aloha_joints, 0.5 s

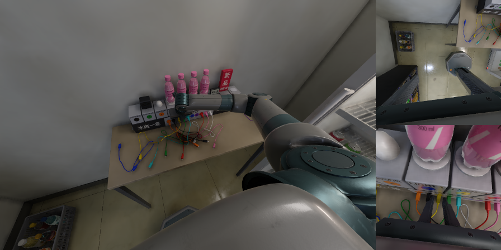R joints 60 42 -76 106 44 -82 72, 660 -238 61, 40 -6 -91, -15 -99 0, 27. L joints -3 122 21 105 -50 100 -154, 405 477 505, -12 -4 -99, 3 -100 3, 128. Torso joints 813. Base. Head -27 50. Camera 124 -34 684, 58 -29 -76, -45 -89 0
[-0.060, 2.132, 0.359, 1.838, -0.874, 1.752, -2.689, 1.00, 1.040, 0.738, -1.322, 1.858, 0.770, -1.425, 1.258, 0.21, 0.813, 0.000, 0.000, 0.000, -0.465, 0.867]

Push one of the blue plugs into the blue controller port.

[-0.063, 2.132, 0.359, 1.836, -0.875, 1.751, -2.690, 1.00, 1.100, 0.596, -1.330, 1.920, 0.780, -1.600, 1.407, 0.21, 0.813, 0.000, 0.000, 0.000, -0.464, 0.867]
